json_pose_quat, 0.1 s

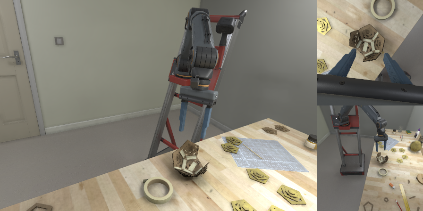R 592 496 170, 12 9 -99, 21 -98 -6, 77. Camera 1121 815 521, -66 -64 -39, -72 69 8
{"arm": {"position": [0.592, 0.496, 0.170], "rotation": [0.038, -0.992, -0.101, -0.064], "gripper": 0.077}}

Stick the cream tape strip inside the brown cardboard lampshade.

{"arm": {"position": [0.573, 0.478, 0.190], "rotation": [0.064, -0.988, -0.101, -0.102], "gripper": 0.090}}
